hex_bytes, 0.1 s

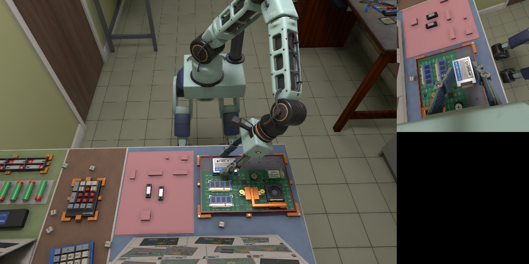R 78 746 434, -51 86 -1, -1 0 100, 53. Base. Camera 1648, -1 80 60, 100 2 0

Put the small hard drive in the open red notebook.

7F87FF811800800800AEA800800800
